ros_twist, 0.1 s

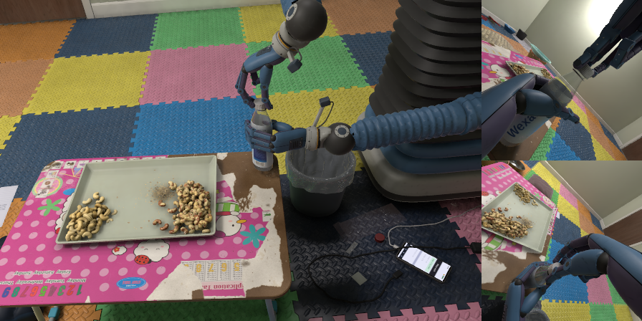R 696 253 518, 0 0 -100, 93 -37 0, 28, tips 16 20 145, 24 61 141, 6 64 142, -9 36 58. L 713 211 429, 71 -70 2, -70 -71 -2, 21, tips 18 -20 148, 23 -62 139, 5 -50 139, -10 -58 138. Camera 784 1079 1077, -3 -74 -67, -100 8 -5

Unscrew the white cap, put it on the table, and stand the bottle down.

right_twist: {linear: {x: 0.004, y: -0.002, z: 0.001}, angular: {x: 0.05, y: -0.04, z: 1.84}}
right_gripper: {position: 0.013}
right_thumb: {thumb_x: 0.000, thumb_y: 0.000, thumb_z: 0.000}
right_index: {index_x: 0.000, index_y: 0.000, index_z: 0.000}
right_middle: {middle_x: 0.000, middle_y: 0.000, middle_z: 0.000}
right_ring: {ring_x: 0.000, ring_y: 0.000, ring_z: 0.000}
left_twist: {linear: {x: 0.001, y: -0.002, z: 0.000}, angular: {x: 0.00, y: 0.00, z: 0.00}}
left_gripper: {position: 0.006}
left_thumb: {thumb_x: 0.000, thumb_y: 0.000, thumb_z: 0.000}
left_index: {index_x: 0.000, index_y: 0.000, index_z: 0.000}
left_middle: {middle_x: 0.000, middle_y: 0.000, middle_z: 0.000}
left_ring: {ring_x: 0.000, ring_y: 0.000, ring_z: 0.000}
